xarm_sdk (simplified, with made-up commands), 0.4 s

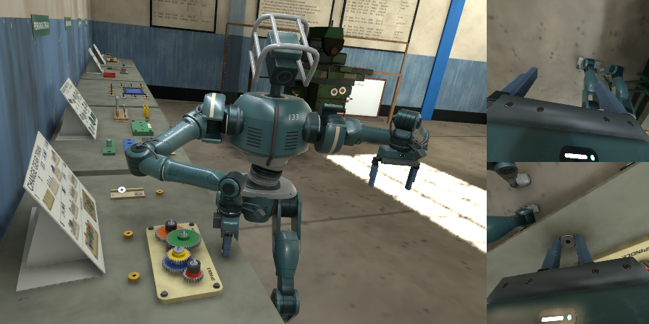R 407 -131 12, 1 0 -100, 100 6 1, 28. L 272 373 208, -1 0 -100, 0 -100 0, 110. Base. Camera 1277 -156 607, -94 5 -34, 2 99 10
right.set_servo_cartesian([407.3, -131.3, 12.2, 179.5, 0.2, 93.5])
right.set_gripper_position(214)
left.set_servo_cartesian([272.2, 372.6, 208.3, 180.0, 0.6, 0.1])
left.set_gripper_position(850)
base.move(0.0, 0.0, 0.0)

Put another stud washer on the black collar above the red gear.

right.set_servo_cartesian([407.5, -131.4, 17.7, 179.5, 0.3, 93.4])
right.set_gripper_position(120)
left.set_servo_cartesian([272.4, 372.4, 208.1, 180.0, 0.6, 0.1])
base.move(0.1, 0.1, 0.0)
